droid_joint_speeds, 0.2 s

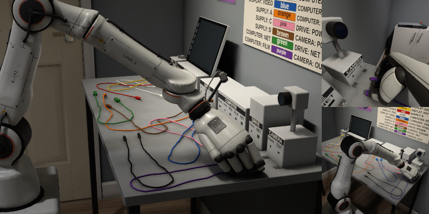R joints 10 12 114 -73 33 129, 695 -191 802, 55 8 -83, 12 -99 -2, 8, tips 25 46 154, 25 88 157, 9 62 105, -14 57 94, -31 55 84. Torso joints 290. Base. Camera 200 -1203 1327, 22 92 -31, 97 -24 -1

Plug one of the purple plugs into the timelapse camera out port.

[0.00, 0.00, 0.00, 0.00, 0.00, 0.00, 0.96, 0.001, 0.012, 0.001, 0.002, -0.014, 0.001, 0.000, 0.000, 0.000, 0.000, 0.000, 0.000, 0.000, 0.000, 0.000, 0.000, 0.000, 0.000, 0.00]
